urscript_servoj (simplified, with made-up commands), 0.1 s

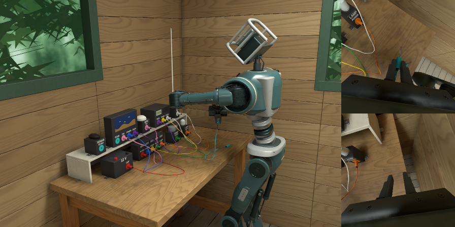R joints 84 88 -100 120 62 -52 42, 441 -397 980, 50 0 -87, 0 -100 0, 27. L joints 84 15 -100 128 52 -62 54, 292 -94 996, 20 -50 -84, -93 -38 1, 13. Torso joints 466. Base. Camera -486 1632 1559, 53 -81 -26, -84 -54 -3
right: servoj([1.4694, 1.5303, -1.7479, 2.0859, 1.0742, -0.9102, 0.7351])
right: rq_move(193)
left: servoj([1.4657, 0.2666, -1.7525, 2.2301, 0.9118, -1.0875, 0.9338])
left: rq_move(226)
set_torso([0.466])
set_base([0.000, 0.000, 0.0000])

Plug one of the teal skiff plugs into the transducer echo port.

right: servoj([1.4688, 1.5295, -1.7489, 2.0853, 1.0728, -0.9092, 0.7362])
left: servoj([1.6011, 0.3104, -1.5865, 2.3049, 1.0775, -1.2101, 1.0496])
left: rq_move(255)
set_base([0.000, 0.000, 0.0001])
